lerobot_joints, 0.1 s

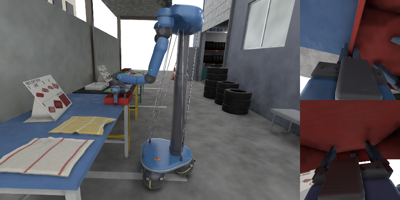R joints -8 6 78 43 -77 94, 469 -11 821, 4 68 -74, -100 6 0, 93. L joints -20 10 85 -8 -97 16, 475 104 835, 1 14 -99, -6 -99 -14, 16. Torso joints 751. Base. Camera 195 1505 1232, -2 -97 -26, -100 1 3
{"right_j1.pos": -8.0, "right_j2.pos": 5.8, "right_j3.pos": 77.6, "right_j4.pos": 42.8, "right_j5.pos": -77.5, "right_j6.pos": 94.0, "right_grip.pos": 99, "left_j1.pos": -20.1, "left_j2.pos": 10.0, "left_j3.pos": 85.1, "left_j4.pos": -8.1, "left_j5.pos": -97.2, "left_j6.pos": 16.0, "left_grip.pos": 17, "t1.pos": 751.4, "forward.pos": 0.0, "left.pos": 0.0, "turn_left.pos": 0.0}

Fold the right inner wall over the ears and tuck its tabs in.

{"right_j1.pos": -8.2, "right_j2.pos": 6.1, "right_j3.pos": 76.5, "right_j4.pos": 42.3, "right_j5.pos": -76.9, "right_j6.pos": 93.7, "right_grip.pos": 99, "left_j1.pos": -20.6, "left_j2.pos": 10.6, "left_j3.pos": 82.5, "left_j4.pos": -9.6, "left_j5.pos": -96.0, "left_j6.pos": 16.6, "left_grip.pos": 9, "t1.pos": 750.8, "forward.pos": -0.1, "left.pos": 0.1, "turn_left.pos": 0.0}
